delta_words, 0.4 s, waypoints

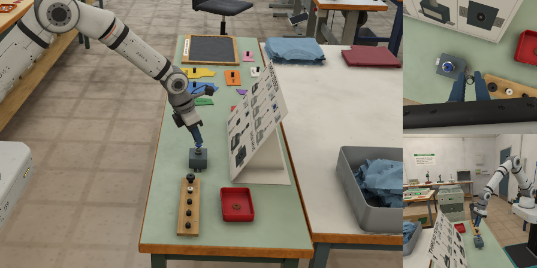R 11 744 1245, 33 94 12, 36 0 -93, 15. Base. Camera 877, 2 50 86, 100 -3 0

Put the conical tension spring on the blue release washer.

R right 6 down 1 away 58 ccw 5 close 3
